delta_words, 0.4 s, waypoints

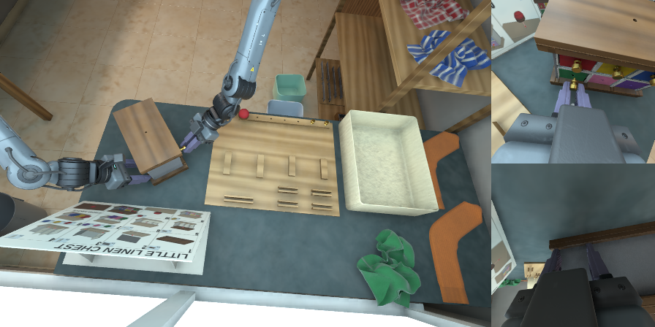R -297 750 269, 53 79 32, -52 0 86, 50. L -155 736 359, -66 65 -39, -51 0 86, 14. Base. Camera 796, 6 92 38, 100 -7 0

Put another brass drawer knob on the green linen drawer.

R right 0 L left 4 down 1 near 3 tipaway 0 close 14 B500500500
